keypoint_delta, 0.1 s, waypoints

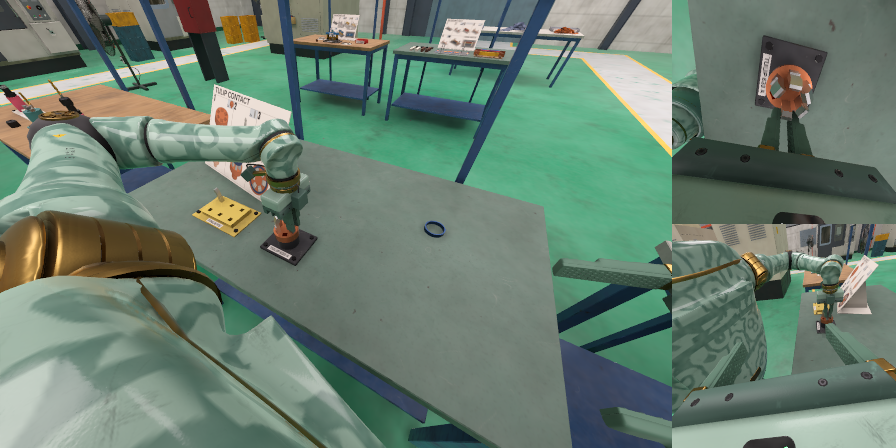R 218 197 65, -93 19 30, 30 -7 95, 110. L -108 406 391, 0 100 1, 50 -1 87, 11. Camera 505, 0 72 69, 100 0 0

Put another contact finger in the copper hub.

R499500500 L500501501493500488504500507
